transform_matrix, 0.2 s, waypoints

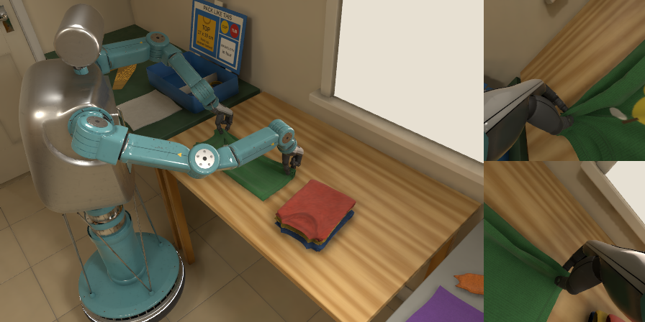R 680 -231 25, -19 -9 -98, 90 37 -21, 0, tips 16 38 123, 16 57 124, 6 45 63. L 539 110 28, -19 -7 -98, -91 -35 21, 0, tips 15 -38 122, 16 -58 124, 6 -45 63. Base. Camera 196 -1210 989, 23 73 -64, 93 -35 -7
right matrix: -0.382 0.905 -0.189 0.680 0.924 0.372 -0.088 -0.231 -0.010 -0.208 -0.978 0.025; gripper: 0.000; thumb: 0.016 0.038 0.123; index: 0.016 0.057 0.124; middle: 0.006 0.045 0.063
left matrix: 0.360 -0.913 -0.192 0.539 -0.933 -0.353 -0.074 0.110 -0.001 0.206 -0.979 0.028; gripper: 0.000; thumb: 0.015 -0.038 0.122; index: 0.016 -0.058 0.124; middle: 0.006 -0.045 0.063
base: 0.000 0.000 0.000

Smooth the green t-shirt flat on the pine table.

right matrix: -0.383 0.904 -0.189 0.683 0.924 0.373 -0.088 -0.230 -0.009 -0.208 -0.978 0.024; gripper: 0.001; thumb: 0.015 0.033 0.124; index: 0.016 0.061 0.125; middle: 0.006 0.044 0.070
left matrix: 0.360 -0.913 -0.192 0.542 -0.933 -0.352 -0.074 0.112 -0.001 0.206 -0.979 0.026; thumb: 0.015 -0.036 0.123; index: 0.016 -0.059 0.124; middle: 0.006 -0.044 0.066
